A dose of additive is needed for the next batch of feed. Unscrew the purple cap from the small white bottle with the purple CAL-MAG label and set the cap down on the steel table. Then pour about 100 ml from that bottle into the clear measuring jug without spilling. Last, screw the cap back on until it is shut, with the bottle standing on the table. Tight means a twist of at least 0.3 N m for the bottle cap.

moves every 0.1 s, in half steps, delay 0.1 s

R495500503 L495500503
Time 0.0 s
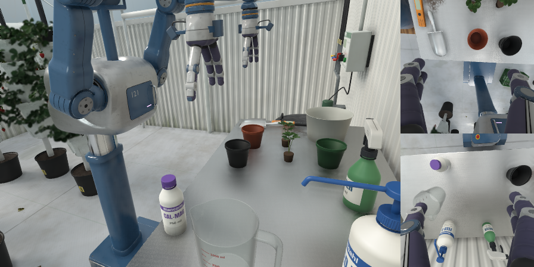C523 R499528383500600500540500592126t500425646i512574647m488574647e419465417 L543528486500600500460500408126t500575645i512426647m488426647e464465520

R496490501 L496490501
R496478501e547508478 L496478501e547508478
R496464501e546490480 L496464501e546490480
R495456503e546482480 L496456501e546482480
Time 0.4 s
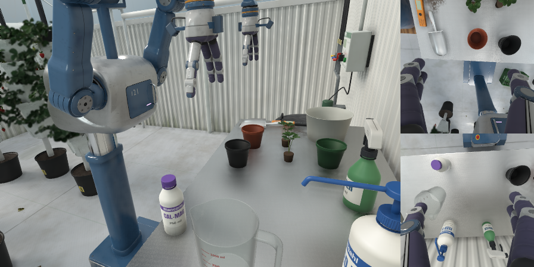C523 R499525383500600500540500592126t500425646i512574647m488574647e419464417 L543525486499600500460500408126t500575645i512426647m488426647e464464520

R495456503e546482480 L493456503e546482480
R495466503e546488480 L493466503e546488480
Re547506478 L496484501e547506478
R496496501 L498496502
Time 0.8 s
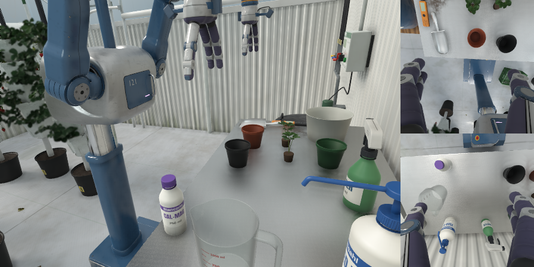C523 R498517383500600500540500592126t500425646i512574647m488574647e419454417 L543517486500600500460500408126t500575645i512426647m488426647e464454521

hold
hold
hold
R494498501500506500500
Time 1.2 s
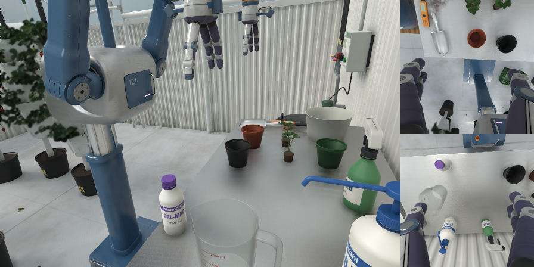C523 R499517383500600500540500592126t500425646i512574647m488574647e419454417 L543517486499600500460500408126t500575645i512426647m488426647e464454521

R492502500500516500500t500505500i500494500m500494500
R489508496500532498500t500512500i500488500m500488500
R485512493498548498500i500489500m500489500
R480518490498564500500t500510499i500490499m500490499
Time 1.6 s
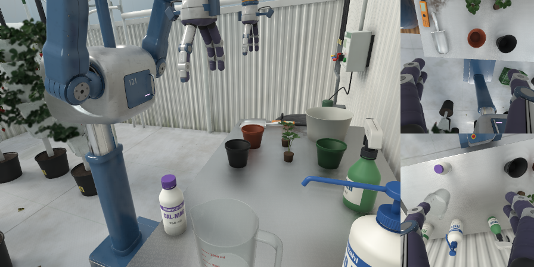C523 R498518382500600500555500583115t500433646i512565647m488565647e418454417 L543517486499600500460500408126t500575645i512426647m488426647e464454521

R476520487500576500500t500507500i500489500m500489500
R476522487500584500500t500506500i500489500m500489500
R476524487500588500500t500506500i500488500m500488500
R476524485500588500500t500506500i500489500m500489500
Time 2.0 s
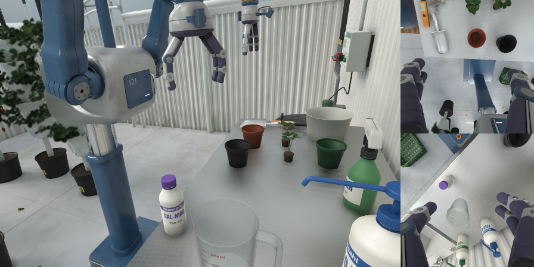C523 R494523379500600500593500538093t500442646i512553647m488553647e415453414 L543517486499600500460500408126t500575645i512426647m488426647e464454521

R476524487500588500500t500507500i500489500m500489500
R474524487500590500500t500508500i500488500m500488500
R474524487500590500500t500509500i500495500m500495500
R474524485498592500500t500509500i500495500m500495500
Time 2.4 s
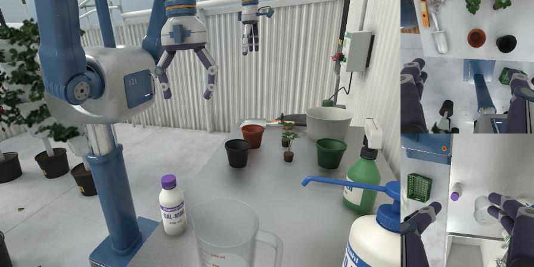C523 R489529376500600500596500472072t500450646i512539647m488539647e412453411 L543517486499600500460500408126t500575645i512426647m488426647e464454521

R476522485498588500500t500509500i500497500m500497500
R476522487500586500500t500509500
R476524487500588500500t500502499i500495499m500495499
R474524485500588500500t500511498i500488498m500488498
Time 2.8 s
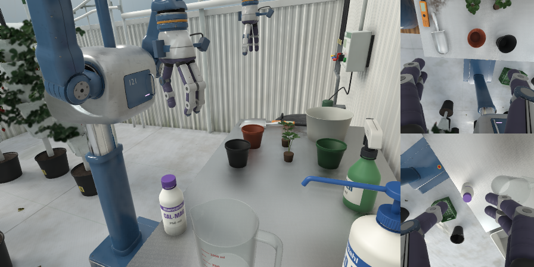C523 R484536372500600500550500414057t500461646i512535647m488535647e407453405 L543517486499600500460500408126t500575645i512426647m488426647e464454521

R474522485500590502500t500505499i500497499m500497499
R474522487500590502500t500502500i500503500m500503500
R476524487498588500500i500506501m500506501
R474528485498590500500
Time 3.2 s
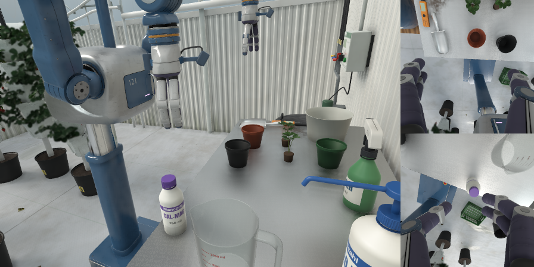C523 R480542369500600500485500401051t500465645i512533646m488533646e404455399 L543517486499600500460500408126t500575645i512426647m488426647e464454521

R476532485500592500500
R478538488500588500500
R478546490500588500500
R480554490500590502500
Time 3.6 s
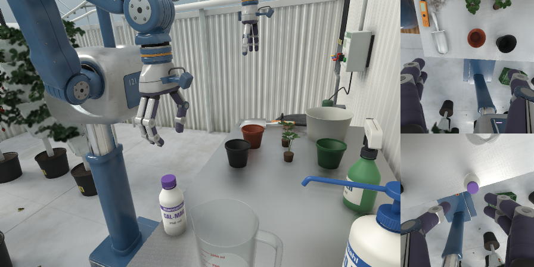C523 R476549366500600501432501426053t500464645i512535646m488535646e401457394 L543517486499600500460500408126t500575645i512426647m488426647e464454521

R481558490500586502500
R483552493498574500500
R485542495498560500500
R486528497500542500500
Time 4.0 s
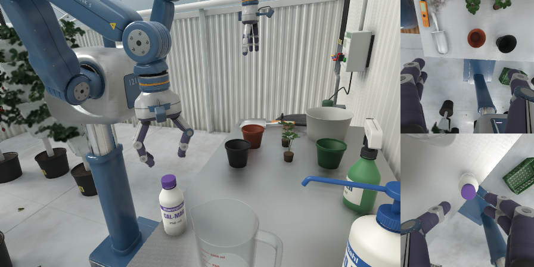C523 R474562364500600501402500482053t500464645i512535646m488535646e401462386 L543517486499600500460500408126t500575645i512426647m488426647e464454521

R490516498500526500500
hold
R492500500
hold
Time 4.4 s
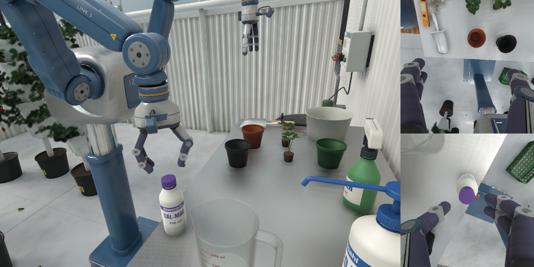C523 R473565364500600501400500493053t500464645i512535646m488535646e402463384 L543517486499600500460500408126t500575645i512426647m488426647e464454521

R492498500500502500500
hold
hold
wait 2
R490496500
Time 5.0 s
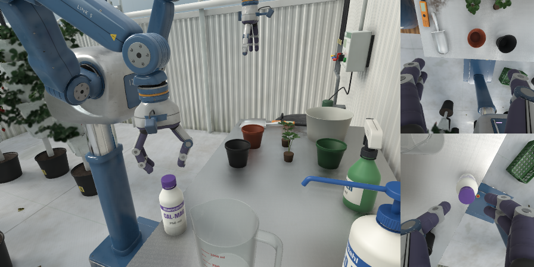C523 R473565364500600501400500493053t500464645i512535646m488535646e402463384 L543517486499600500460500408126t500575645i512426647m488426647e464454521

R488496500
hold
hold
hold
R494504499500498502500 L495504495496506501500t500491500i500510500m500510500
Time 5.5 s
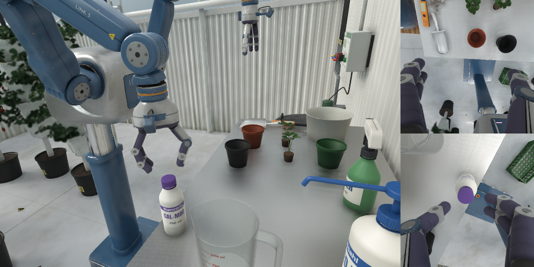C523 R473565364500600501400500493053t500464645i512535646m488535646e401463384 L543517486499600500460500408126t500575645i512426647m488426647e464454521

R496512497 L492512486493514505500t500488500i500512500m500512500
R498520498498496500500 L491526472486524512500t500489500i500511500m500511500
R498528498498496500500 L487536459479532516500t500491499i500511499m500511499
R496532497500496502500 L487544449474540517500t500493500i500511500m500511500
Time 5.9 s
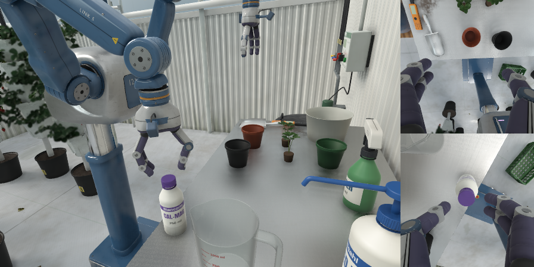C523 R473568364500600500400500490053t500464645i512535646m488535646e404464383 L542521481493599492449490415108t500563646i512438647m488438647e468456519

R494528499 L486550444470544517500t500494500i500511500m500511500
R492520499 L485552442466544516500t500494500i500512500m500512500
R492514499t500505500i500495500m500495500 L483552442463542513500t500493500i500505500m500505500
L481556437459542513500t500493500i500505500m500505500
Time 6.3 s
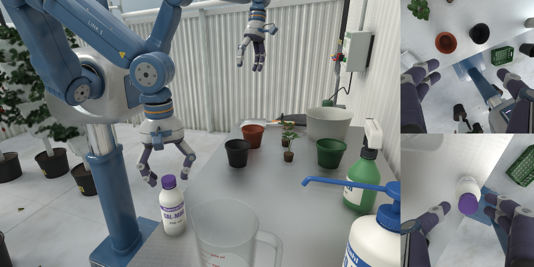C523 R474574363499600500401499489053t500465645i512535646m488535646e407466382 L540532468475594476427465441086t500555646i512452647m488452647e477462515

R492500500i500495500m500495500 L481560431455544510500t500492500i500503500m500503500
Rt500504500i500495500m500495500 L480566425450544507500t500501500
Rt500504500i500495500m500495500 L478570421446542504500t500490500i500512499m500512499
Rt500504500i500495500m500495500 L479572419443538501500t500497500i500501500m500501500
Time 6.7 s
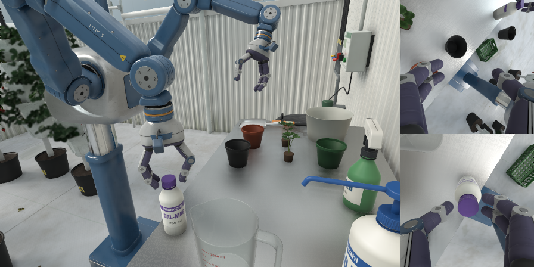C523 R474575364499600500401499489043t500469645i512530647m488530647e408466382 L536544454460582459418448477077t500549646i512455647m488455647e484469511

Rt500504500i500495500m500495500 L477574418442536497500t500496500
Rt500504500i500495500m500495500 L477572418441530491500
Rt500504500i500495500m500495500 L477570420439526488500
Rt500504500i500495500m500495500 L477570420440522484500
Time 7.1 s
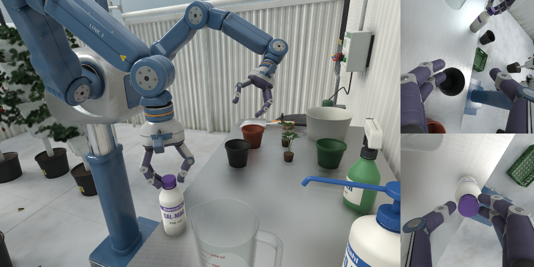C523 R474575364499600500401499489033t500474645i512524647m488524647e407466382 L533560435447561441416450523071t500545646i512457647m488457647e494484502

Rt500504500i500495500m500498500 L475572418439518480500
Rt500499500i500495500m500500499 L474568422441512479500
Rt500504499i500497499m500495499 L475562430445508479500
R492494500t500516494i500488496m500486496 L478548447456504484500
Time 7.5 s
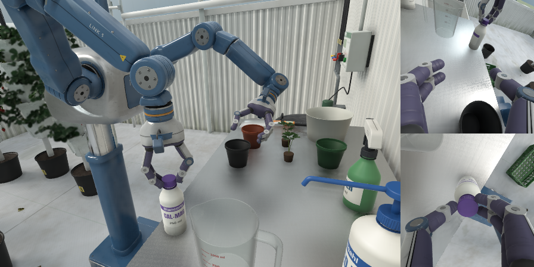C523 R474575363499600500401499489028t500476646i512519647m488522647e407466382 L528577415445537425417483553072t500545646i512456647m488456647e500508491

R494490501t500523491i500485494m500482494 L482530468472500488500
R499486504500502500500i500485494 L487514485485498493500
R510482512498504500500t500522490i500484493m500481493
R528484522498508500500t500520492i500485494m500482494
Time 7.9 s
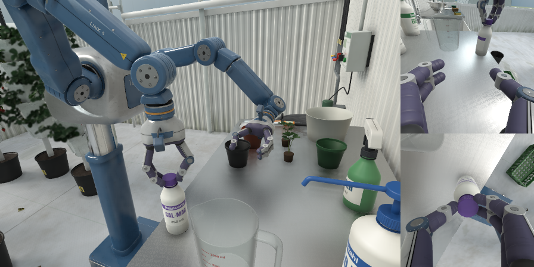C523 R475574364499600500401499489024t500479645i512518646m488521646e408465383 L526583408446527420417499556072t500545646i512456647m488456647e500514489

R547486531500510500500t500522491i500484494m500481493
R560492536500512500500t500524489i500482493m500479492
R569496542500516498500t500527487i500480491m500476490
R569496544500516498500t500528486i500479491m500475490
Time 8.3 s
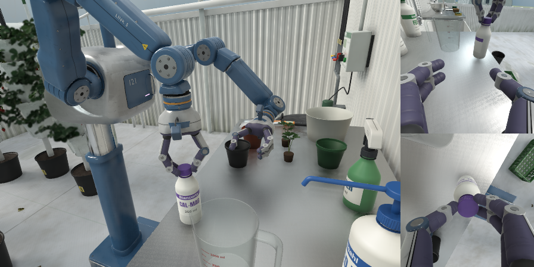C523 R485572370499600499400499496023t500479645i512518646m488521646e421462395 L527583408447527420417500555072t500545646i512456647m488456647e500514489

R567496543502514498500
R567496543502514498500
R567498541500516498500
R560502538500514498500
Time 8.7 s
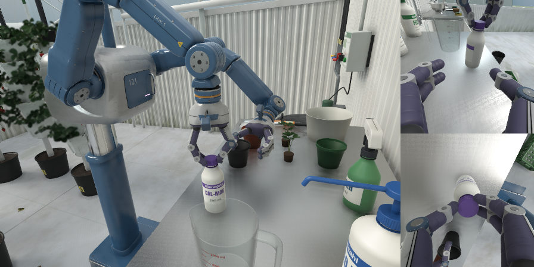C523 R501571379499600499400499508023t500479644i512518646m488521646e436466408 L527582408447527420417500555072t500545646i512456647m488456647e500514489

R547504531502510498500
R526508521502506498500
R510510510
R501508504500502498500
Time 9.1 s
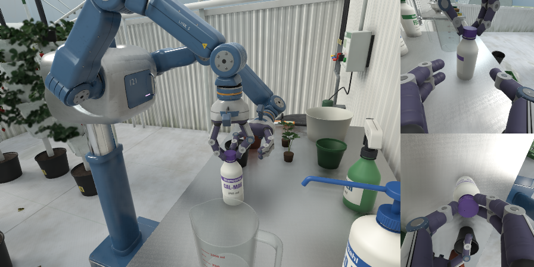C523 R513573385499600500401499516023t500479644i512518646m488521646e444471414 L527583408447527420417500555072t500545646i512456647m488456647e500514489

R495504503
R495500503
hold
hold
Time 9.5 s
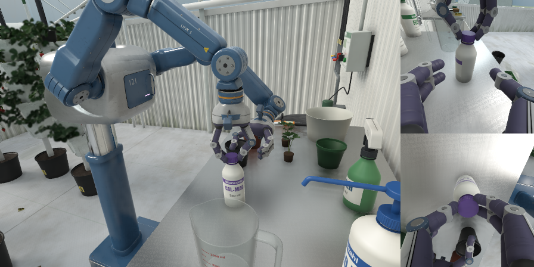C523 R513575386499600500401499517023t500479644i512518646m488521646e445472414 L527583408447527420417499555072t500545646i512456647m488456647e500514489

hold
hold
hold
L489496506
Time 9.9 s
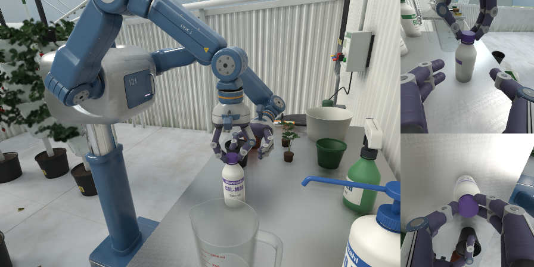C523 R513575386499600500401499517023t500479644i512518646m488521646e445472414 L527583408447527420417499555072t500545646i512456647m488456647e500514489

hold
L489498504
hold
hold
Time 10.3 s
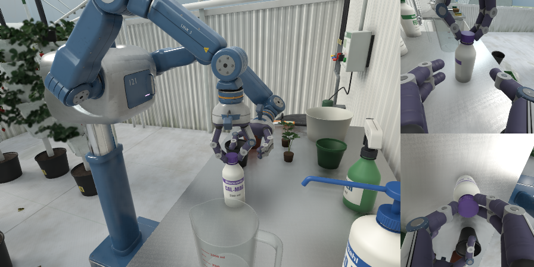C523 R513575386499600500401499517023t500479644i512518646m488521646e445472414 L526582408447527420417499555072t500545646i512456647m488456647e500513489

L485504495
L478510486
L469520472
L461526460500500498500
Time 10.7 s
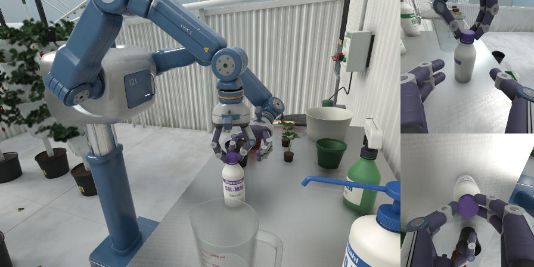C523 R513575386499600500401499517023t500479644i512518646m488521646e445472414 L525584406447527420417499555072t500545646i512456647m488456647e499514488

L459524458
L461518460
L464512465
L467506469
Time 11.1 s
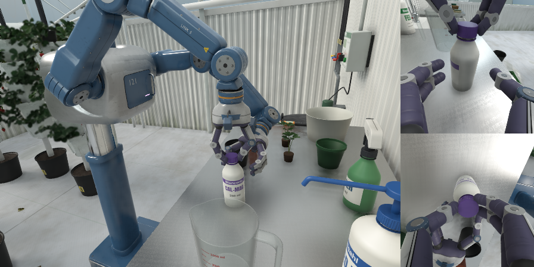C523 R513575386499600500401499517023t500479644i512518646m488521646e445472414 L518591395447528420417500555072t500545646i512456647m488456647e495521481

L468502474
L469498480500500502500
L476496487
L480498496
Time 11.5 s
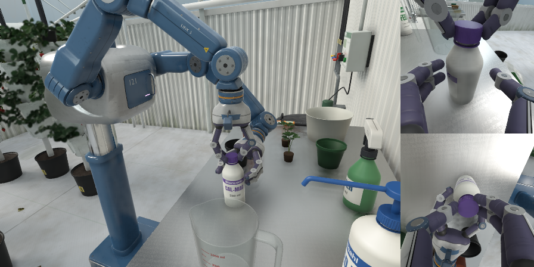C523 R513575386499600500401499517023t500479644i512518646m488521646e445472414 L514592389447528420417500555072t500545646i512456647m488456647e493523478

hold
hold
Lt500495500i500506500m500506500
Lt500489500i500512500m500512500
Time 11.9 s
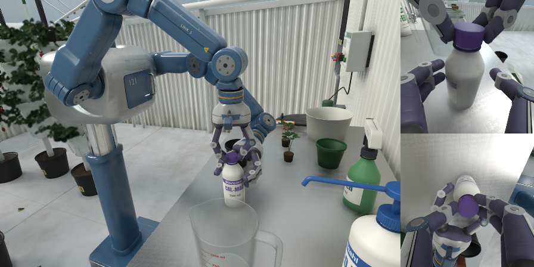C523 R513575386499600500401499517023t500479644i512518646m488521646e445472414 L513592388447528420417500555072t500545646i512456647m488456647e492523478

Lt500489500i500512500m500512500
Lt500489500i500510500m500499500
Lt500496499i500503499m500503499
Lt500486496i500512497m500513497
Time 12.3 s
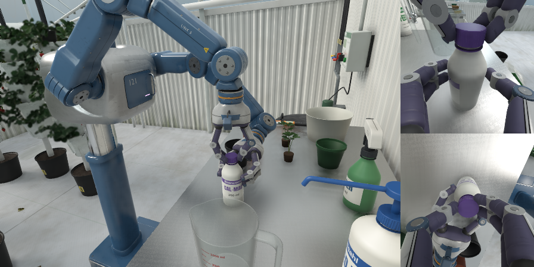C523 R513575386499600500401499517023t500479644i512518646m488521646e445472414 L514592388447528420416500555054t500535646i512465647m488462647e492523478

Rt500527488i500478491m500474489 Lt500475491i500522494m500524494
Lt500474491i500523494m500524495
Lt500470489i500527493m500528493
L486496508i500527493
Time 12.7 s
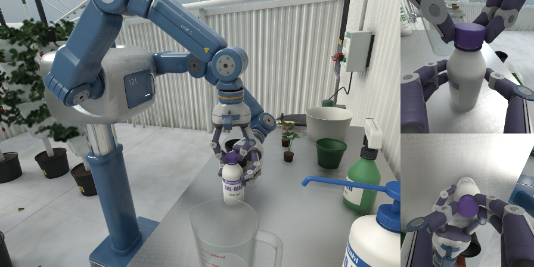C523 R513575386499600500401499517023t500479644i512517646m488521646e445472414 L513592388447528420417500555050t500532645i512466646m488464646e492523478

Lt500471490
hold
hold
hold
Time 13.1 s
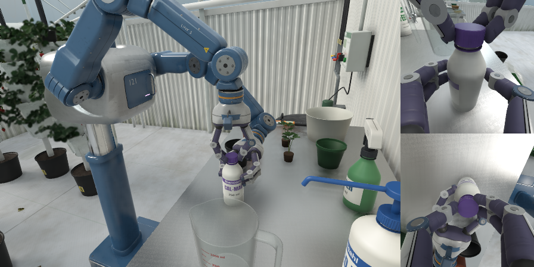C523 R513575386499600500401499517023t500479644i512517646m488520646e445472414 L513592388447528420417500555049t500532645i512466646m488465646e492523478

hold
hold
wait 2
L486498508
hold
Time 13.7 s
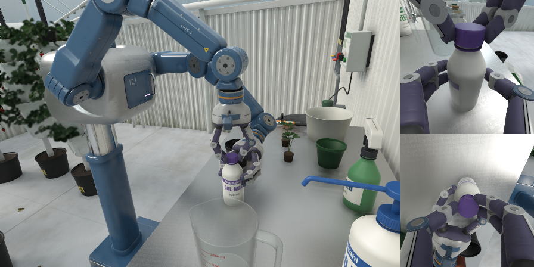C523 R513575386499600500401499517023t500479644i512517646m488520646e445472414 L513592388447528420417500555049t500532645i512466646m488465646e492523478

L486500508
hold
hold
hold
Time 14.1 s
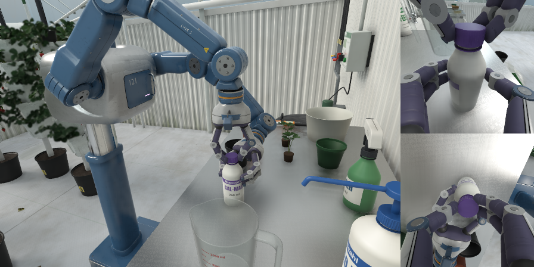C523 R513575386499600500401499517023t500479645i512517646m488520646e445472414 L514592388447528420417500555049t500532645i512467646m488465646e492524478

R496496501500498498500
R496496501500496498500
R496496501500494500500
R498496502500492500500
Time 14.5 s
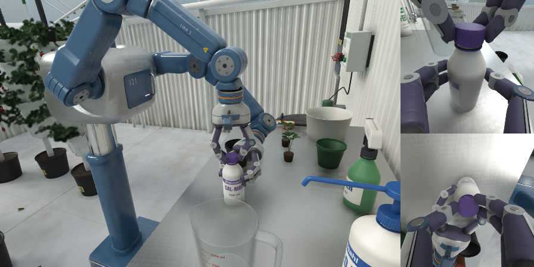C523 R513575386500600500401500515023t500479645i512517646m488520646e445472414 L514592388447528420417500555049t500532645i512467646m488465646e492524478

R497498504500484500500
R497498504498472500500 L484500509
R495496503498466500500
R495496503500462498500
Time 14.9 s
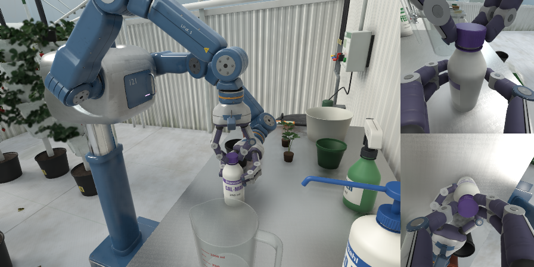C523 R513575386499600500400499503023t500479645i512517646m488520646e445472414 L514592387448528419416501555049t500533645i512467646m488466646e492523478

R495498503500460498500 Lt500469489i500524494m500525494
R495500503500460500500
R495500503500460502500 Li500522495m500522495
R495502503500458500500
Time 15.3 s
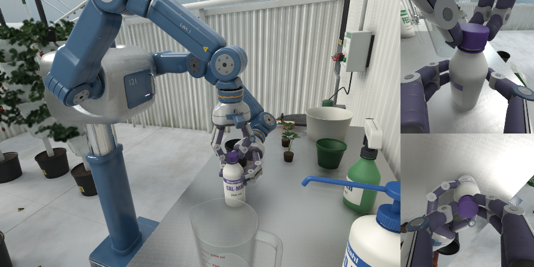C523 R513575386500600500403500477022t500479645i512517646m488520646e445471414 L515591387449528419416502554049t500534646i512469645m488468645e492523478

R495502505500460500500
R495502505500462500500
R495502505500466500500
R495500503500476500500t500528487i500481492
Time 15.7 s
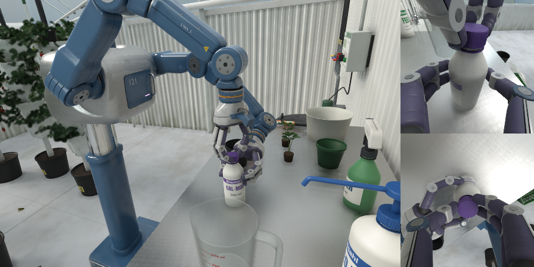C523 R514575386500600500415500447022t500479645i512516646m488521646e445472414 L514591387448528419416501555049t500534645i512468646m488467646e492523478

R495498503500488500500
Lt500470489
hold
hold
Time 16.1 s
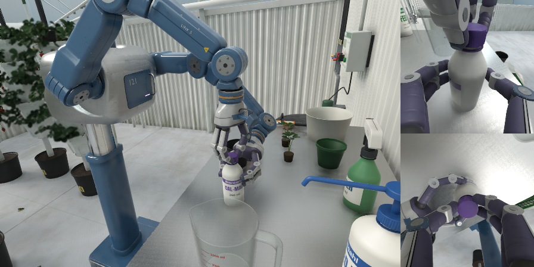C523 R513575386500600500419500441022t500479645i512516646m488521646e445472414 L514592388447528420416500555049t500533645i512468646m488467646e492523478

R497498504500478500500
R497498504500452500500
R497496504500432498500
R497496504500416498500
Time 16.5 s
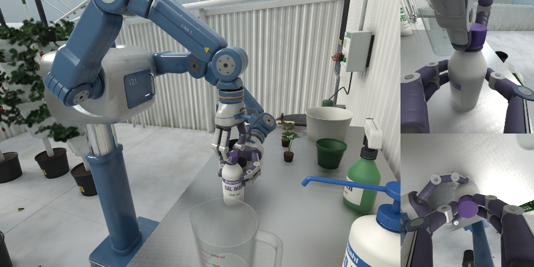C523 R513575386500600500436499423022t500479645i512516646m488521646e445472415 L514592388447528420416500555049t500533645i512468646m488466646e492523478

R497498504500410500500
R497498504500408500500
R495498503500406500500
R495498503500406498500
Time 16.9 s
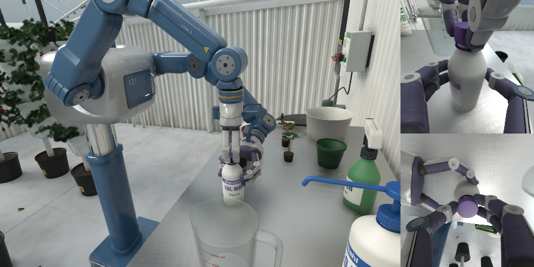C523 R513575386500600500499500400022t500479645i512516646m488520646e445472415 L514592388447528420416500555049t500533645i512467646m488466646e492523478

R495498503500408498500
R496498501500408500500
R496498501500408500500
R496498501500408500500
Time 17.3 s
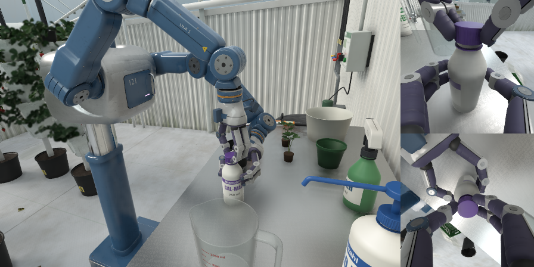C523 R513575387500600500563499422022t500479645i512516646m488520646e445471415 L513592388447528420416500555049t500533645i512467646m488466646e492523478

R496498501500406500500
R496498501500408500500
R496498501502408500500
R496498499502408500500
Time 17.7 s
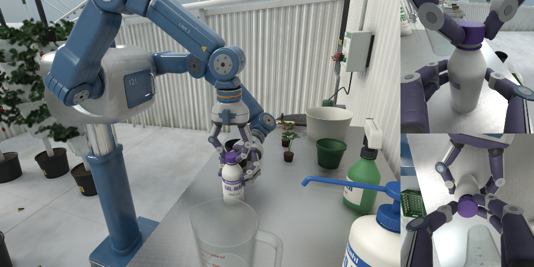C523 R513575387501600500596499474022t500479645i512516646m488520646e444471415 L513592388447528420416500555049t500533645i512467646m488466646e492523478

R496498499500406500500
R496498499498406500500
R496498499500406500500
R498498500500408502500 Lt500472490i500525493m500525494
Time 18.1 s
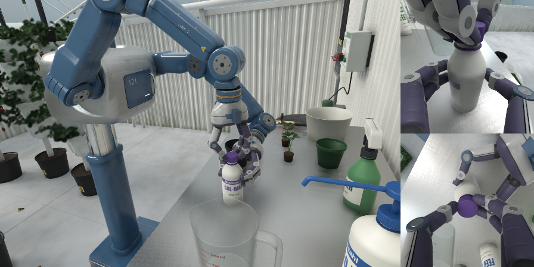C523 R512575387501600501591499542022t500479645i512516646m488520646e444471415 L513592388447528420416499555049t500533645i512467646m488466646e492523478

R498498498498408502500
R498498498498408500500
R498498498500408500500
R500498498500408500500
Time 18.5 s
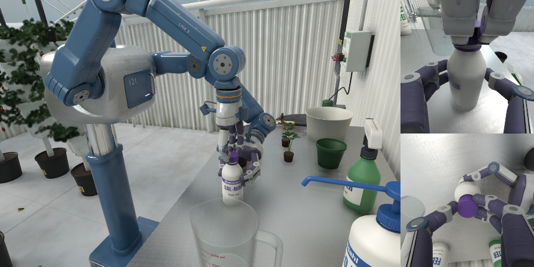C523 R512575387500600501542499591022t500479645i512516646m488520646e444471414 L513592388447527420416499555049t500532645i512467646m488466646e492524478

R500498498498406500500
R500498498498406500500
R500498500500406500500
R502498500500410500500
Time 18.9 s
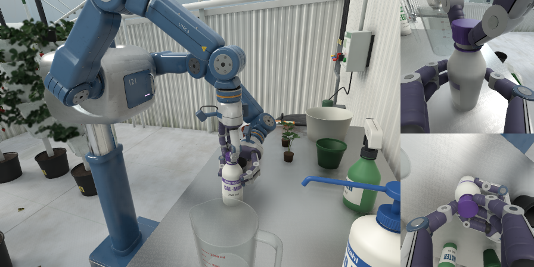C523 R512574386500600501465499594022t500479645i512516646m488521646e445471414 L513592388447527420416499555049t500533645i512467646m488466646e492524478

R502496500498416500500
R500494502498428498500
R500492502500456498500
R498490502500480500500
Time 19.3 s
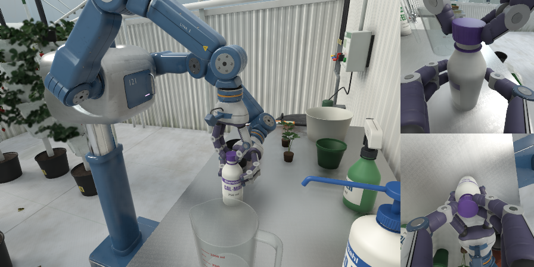C523 R513574386500600500420500560022t500479645i512516646m488521646e444471414 L513592388447527420417499555049t500533645i512467646m488466646e492524478

hold
hold
hold
R497492504
